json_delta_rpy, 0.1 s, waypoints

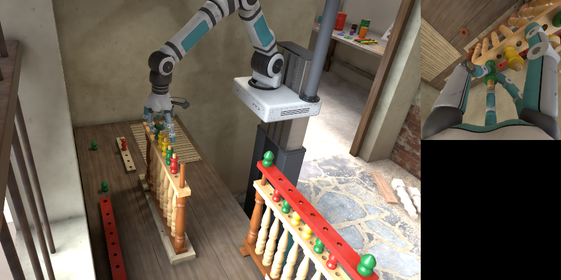R 605 171 362, 5 -2 -100, 100 1 5, 14, tips 0 -14 144, 90 -29 145, 9 13 145, -10 13 145, -89 -29 145. Base. Camera 890 1251 1004, -36 -77 -52, -92 38 7

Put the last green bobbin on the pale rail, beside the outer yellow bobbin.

{"arm": {"position": {"x": 0.4, "y": 0.0, "z": -3.7}, "rotation": {"roll": 0.0, "pitch": 0.1, "yaw": 0.1}, "grip": 0.00, "thumb": {"thumb_x": -1.0, "thumb_y": 24.1, "thumb_z": -17.1}, "index": {"index_x": 0.5, "index_y": -0.1, "index_z": -0.3}, "middle": {"middle_x": -17.9, "middle_y": -19.0, "middle_z": -18.0}, "ring": {"ring_x": 17.1, "ring_y": -21.9, "ring_z": -19.5}, "little": {"little_x": -0.1, "little_y": -0.1, "little_z": -0.1}}, "base": {"forward": -0.3, "left": -0.3, "turn_left": 0.0}}
